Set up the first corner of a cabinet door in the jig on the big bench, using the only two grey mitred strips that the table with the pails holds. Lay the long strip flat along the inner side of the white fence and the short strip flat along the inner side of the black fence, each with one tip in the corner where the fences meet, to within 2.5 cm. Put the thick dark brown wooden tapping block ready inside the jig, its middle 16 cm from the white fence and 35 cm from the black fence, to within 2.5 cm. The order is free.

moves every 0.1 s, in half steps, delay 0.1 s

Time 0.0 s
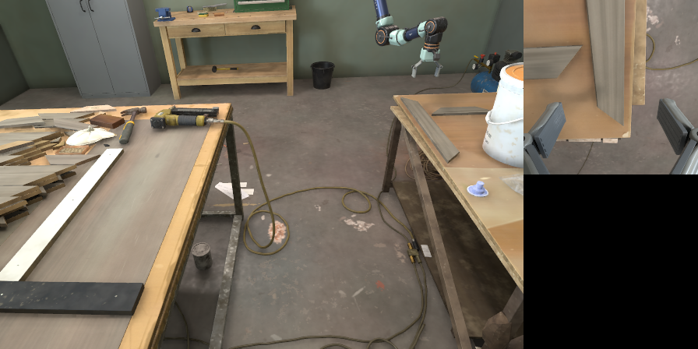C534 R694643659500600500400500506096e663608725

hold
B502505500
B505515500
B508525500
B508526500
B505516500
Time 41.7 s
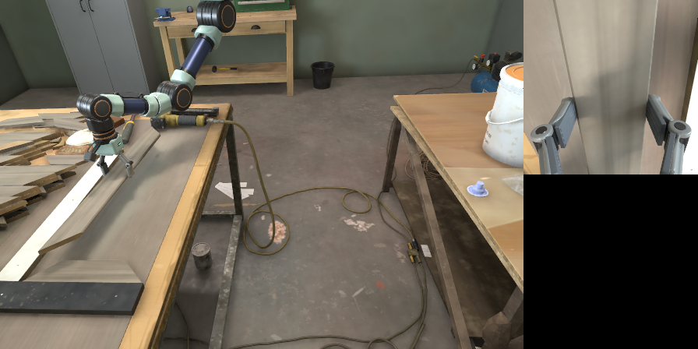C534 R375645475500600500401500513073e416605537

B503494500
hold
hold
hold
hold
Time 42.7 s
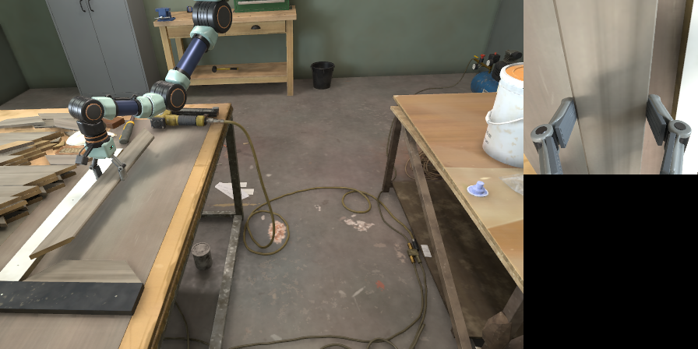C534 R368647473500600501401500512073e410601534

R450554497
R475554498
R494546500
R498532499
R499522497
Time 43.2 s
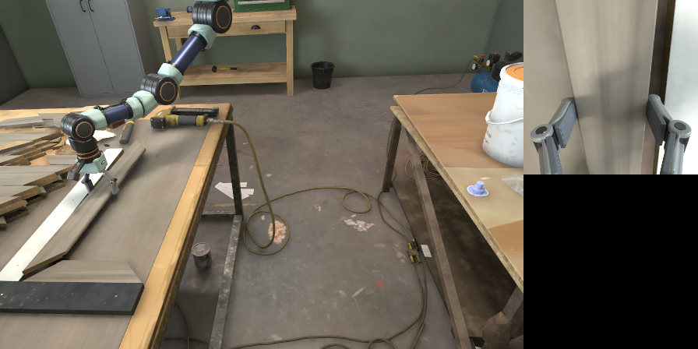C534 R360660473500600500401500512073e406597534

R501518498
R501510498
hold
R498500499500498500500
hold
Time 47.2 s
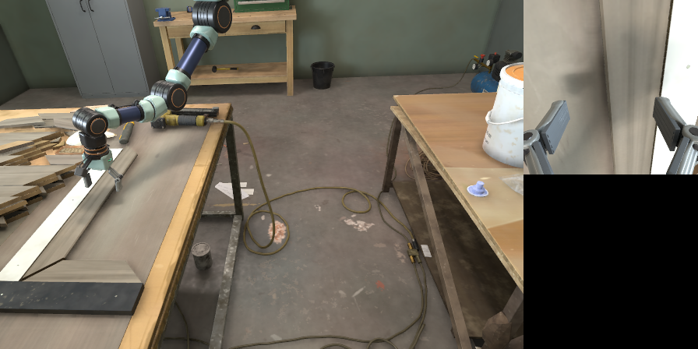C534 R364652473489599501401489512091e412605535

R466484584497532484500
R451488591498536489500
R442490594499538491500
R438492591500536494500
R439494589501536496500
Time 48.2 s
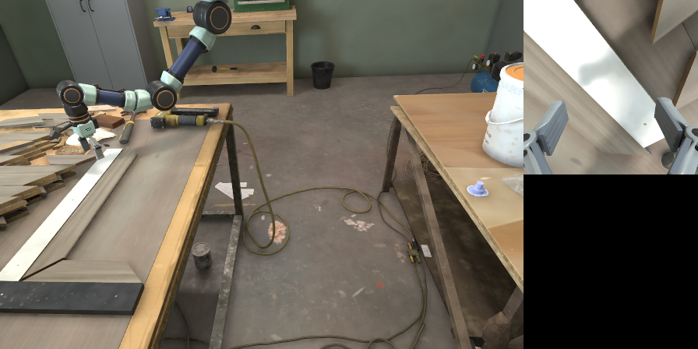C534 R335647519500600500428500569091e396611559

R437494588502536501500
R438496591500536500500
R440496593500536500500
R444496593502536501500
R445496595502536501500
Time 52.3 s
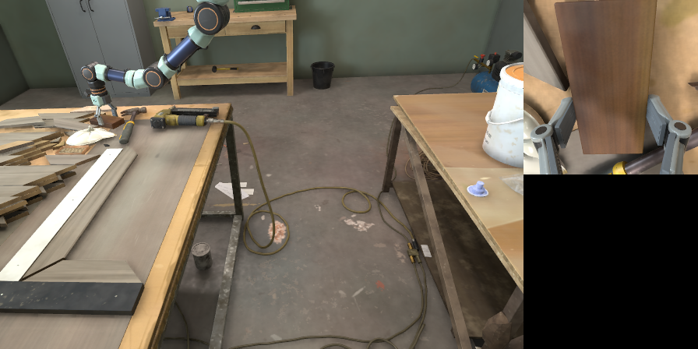C534 R308661620500600500547500588073e383607606

R500490500500500500490
R500474500
R498448495500498500500
R495424483500494500500
R494422458500486500500
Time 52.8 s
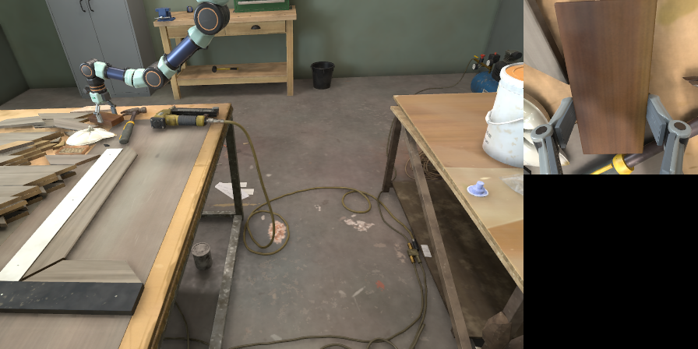C534 R308654619500600500546500589073e383606606

R492438427500478500500
R492454402501470498500
R491464393501466498500
R490470390500464500500
R492474391498464499500
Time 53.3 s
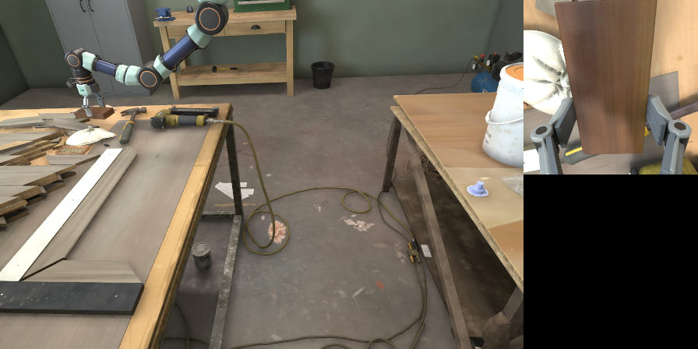C534 R306641600500600501526499597073e380604597

R494476390498464499500
R496478391499466502500
R503482389499464502500
R509486389498464499500
R518490390498464499500
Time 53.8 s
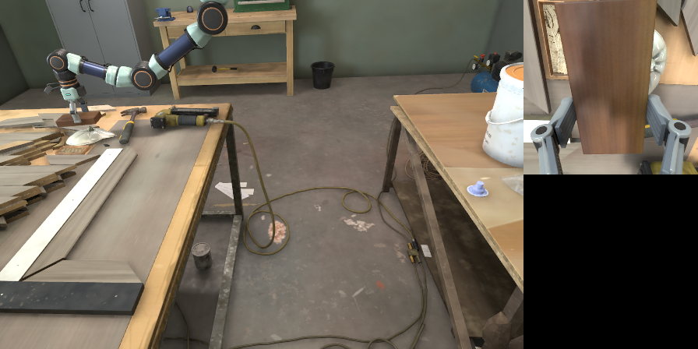C534 R305635571500600501494499600073e378599582

R523494392499464502500
R531500394500464500500
R537504394498466499500
R543506396498466499500
R552510400500466500500
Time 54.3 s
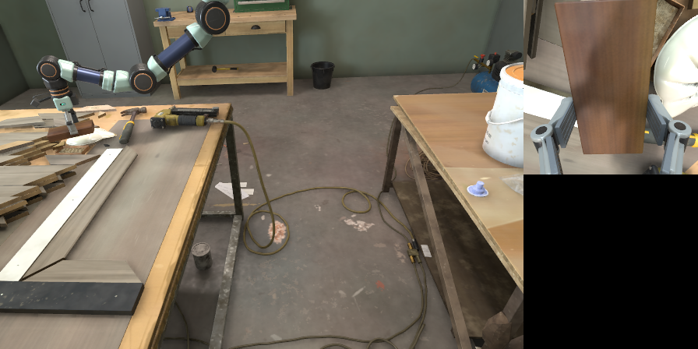C534 R313635540500600500459500591073e382599565

R557512404500466500500
R560516407498466499500
R563518410498468499500
R567516413500468500500
R570514414500466500500
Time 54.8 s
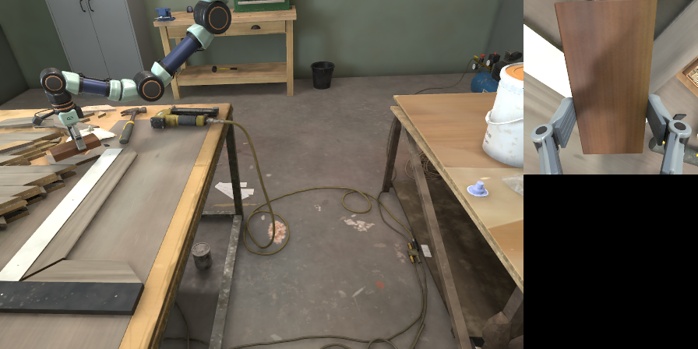C534 R329639515500600500433500575073e392603554

R573514418498466499500
R578514422498466499500
R582514425498466499500
R584514430500466500500
R590512432500464500500
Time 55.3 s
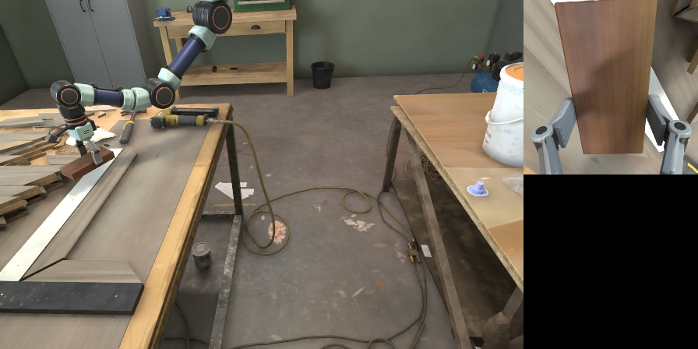C534 R349643494500600500413500550073e403607545

R591510439500464500500
R594512444498464499500
R596514445499464497500
R593518446501466498500
R581530450500470500500
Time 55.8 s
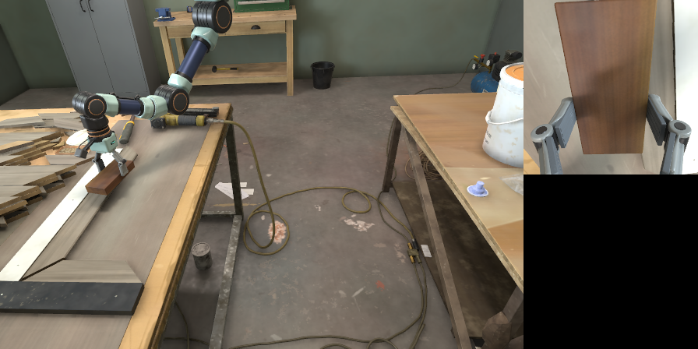C534 R374647479500600500402500520073e416610539

R561548466498478499500
R531552483498488499500
R510546495
R499530497
R497526501
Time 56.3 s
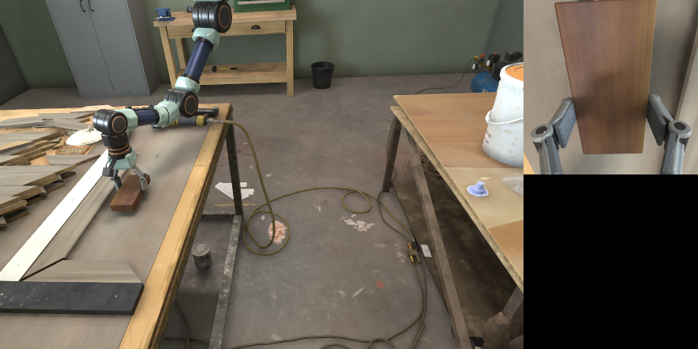C534 R385658472500600500400500506073e421613538

R499518502
R500510500
hold
hold
R500498500500500500500
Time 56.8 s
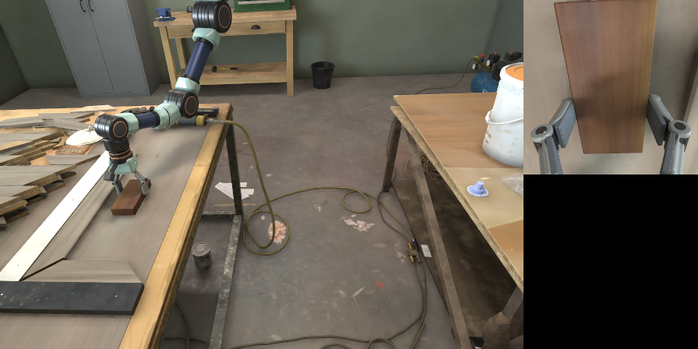C534 R385661472501600499400501506073e421613539

hold
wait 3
R500500500500500500517
hold
hold
R500500500
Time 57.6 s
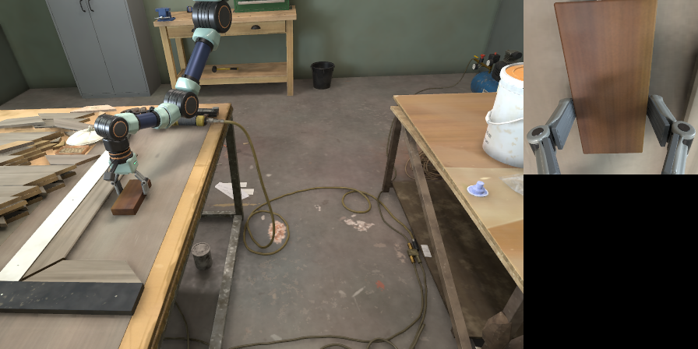C534 R385661472501600499400501506088e421614539

R500496500
R500484500502502501500
R497464497504502501506
R493440489
R487422476
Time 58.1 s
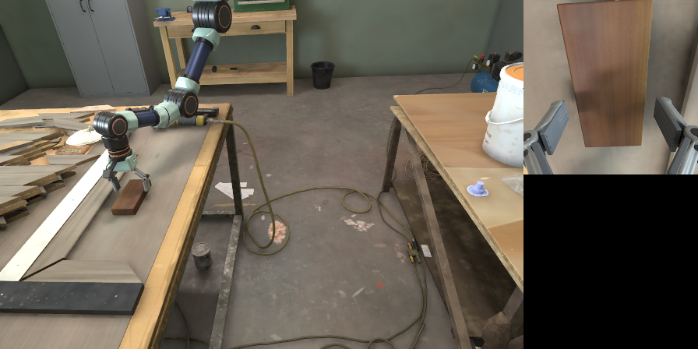C534 R385656472500600500400500507093e420611537

R482418466
R479424463
R483442469
R490466481
R496484492
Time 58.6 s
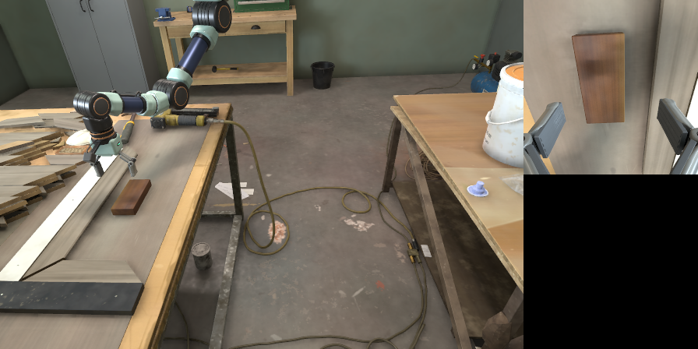C534 R380637464500600500400500506096e415598528

hold
hold
hold
hold
hold
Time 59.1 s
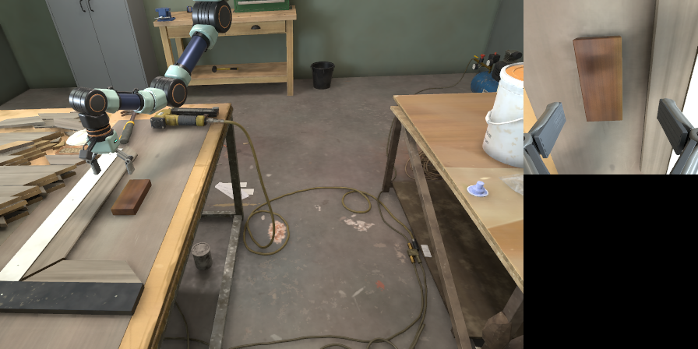C534 R380636463500600500400500506096e415598528

hold
hold
hold
hold
hold
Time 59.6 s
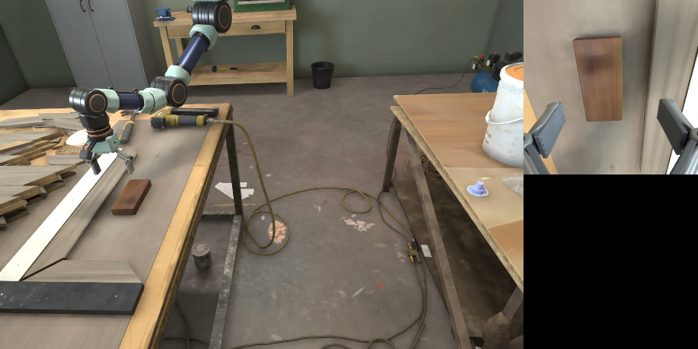C534 R380636463500600500400500506096e415598528

done
